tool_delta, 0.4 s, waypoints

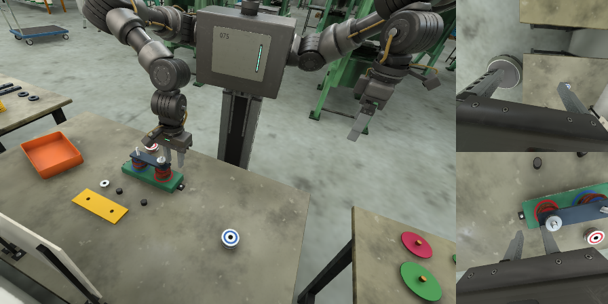R -127 508 525, 0 100 0, -92 0 39, 36. L 354 275 462, 0 100 0, -54 0 -84, 110. Base. Camera 612, 6 65 76, 100 -10 0

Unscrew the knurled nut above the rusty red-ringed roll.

R493527500499500500501 L500500500 B500500500
